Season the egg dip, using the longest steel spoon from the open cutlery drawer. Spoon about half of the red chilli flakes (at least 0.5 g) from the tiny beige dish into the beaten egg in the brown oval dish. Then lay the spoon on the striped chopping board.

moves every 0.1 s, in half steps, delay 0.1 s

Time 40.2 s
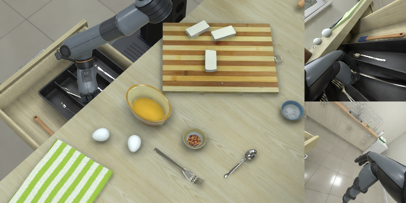C560 R349813575500600500419500442096t517487622i529606623m506607625r482607621e375769679 L439888481502600498480503598000t516462623i524444625m506456572r487459564e500782500

Lm500500497r500500497
Li499506498m500500497
Lm500500497r500500497
hold
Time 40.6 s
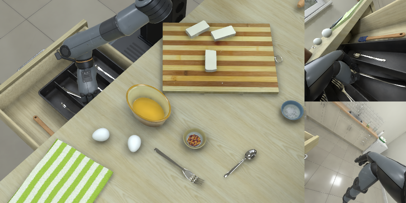C560 R349813575500600500419500442096t517487622i529606623m506607625r482607621e375769679 L439888481502600498480503598000t516462623i524444625m506456569r487459561e500782500

L502498501t502494498m500500497r500499498
L500494503
L499490502
L497486500r500499499
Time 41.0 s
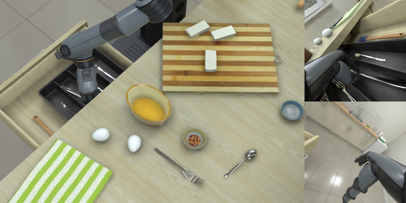C560 R349813575500600500419500442096t517487622i529606623m506607625r482607621e375769679 L439887481502600498480503598000t516462623i524444625m506456566r487458559e500781500

L496482502500502500500
L498480503500504500500
L496480505501504498500
L495478503501506498500
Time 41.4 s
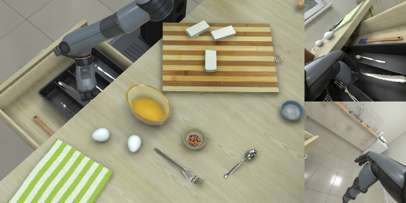C560 R349813575500600500419500442096t517487622i529606623m506607625r482607621e375769679 L438883482502600498482502598000t516461623i524444625m506456566r487458558e501779500

L495478503500506500500
L498486503
hold
L500500500
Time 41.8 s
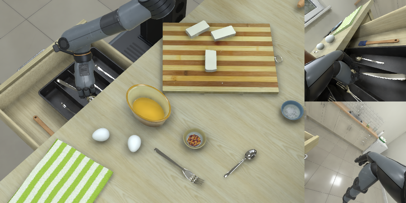C560 R349813575500600500419500442096t517487622i529606623m506607625r482607621e375769679 L438880482502600498485503599000t517461623i524444625m506456566r487458558e502777500

hold
L499498502
L493488505500504500500
L487476510500508500500
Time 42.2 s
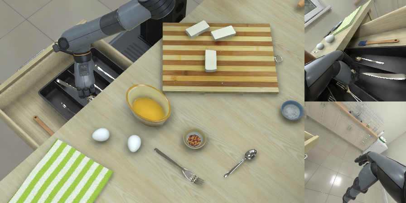C560 R349813575500600500419500442096t517487622i529606623m506607625r482607621e375769679 L437879483502600498486502599000t517461623i524444625m506456566r487458558e502777500

L483462512500508500500
L483450512500510500500
L485440509500510500500e509464505
L490432503501510498500t501496499m500499499e516460505
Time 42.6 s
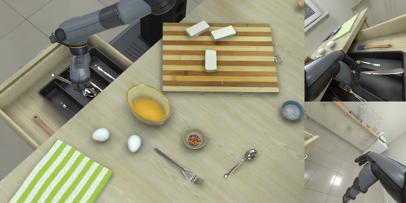C560 R349813575500600500419500442096t517487622i529606623m506607625r482607621e375769679 L433868485502600498493503600000t517461623i524444625m506456566r487458558e503770501

L493428499501508498500e523460506
L495428496500508500500
L501430493500508500500
L506434487501508498500
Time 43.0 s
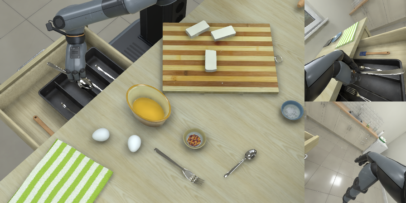C560 R349813575500600500419500442096t517487622i529606623m506607625r482607621e375770679 L433853484502600498500502600000t517462623i524444625m506455565r487458558e509763502

L521454471500508500500
L536476455500506500500
L544490445500506500500
L545498444500504500500
